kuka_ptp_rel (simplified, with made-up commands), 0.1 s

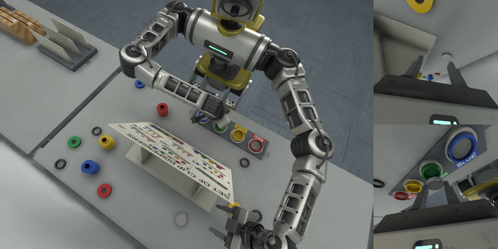R joints 96 -2 -99 98 -62 65 -59, 241 136 79, -39 21 -90, -49 -87 1, 40. L joints 86 42 -83 45 -61 84 -79, 591 292 104, 8 -57 -82, 99 15 -1, 62. Torso joints 334. Base. Camera 611 156 744, -36 -19 -91, -53 85 4

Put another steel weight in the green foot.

R: PTP_REL {A1 -0.27, A2 -0.35, A3 -0.21, A4 -0.39, A5 -0.19, A6 -0.13, A7 -0.08}
R: GRIP(30.0)
L: PTP_REL {A1 -0.89, A2 -2.58, A3 0.89, A4 -1.85, A5 0.58, A6 -3.02, A7 1.77}
